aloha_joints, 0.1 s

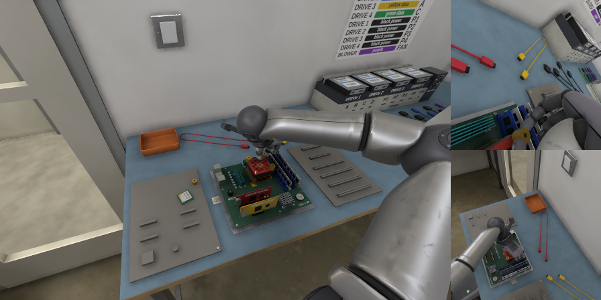R joints 157 64 23 114 77 91 -68, 440 -364 58, 0 0 -100, 24 -97 0, 4, tips 14 26 90, 16 48 92, 6 38 53, -9 36 47. Torso joints 654. Base. Head -30 42. Camera 123 -43 478, 64 -37 -67, -50 -87 0
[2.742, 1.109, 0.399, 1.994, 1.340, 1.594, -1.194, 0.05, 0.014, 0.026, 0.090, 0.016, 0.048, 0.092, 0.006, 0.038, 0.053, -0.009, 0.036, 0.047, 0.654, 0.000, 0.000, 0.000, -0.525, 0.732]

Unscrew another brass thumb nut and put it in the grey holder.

[2.863, 1.508, 0.468, 2.109, 1.102, 1.518, -1.865, 0.00, 0.015, 0.034, 0.087, 0.017, 0.040, 0.087, 0.006, 0.037, 0.053, -0.008, 0.035, 0.047, 0.654, 0.000, 0.000, 0.000, -0.527, 0.732]
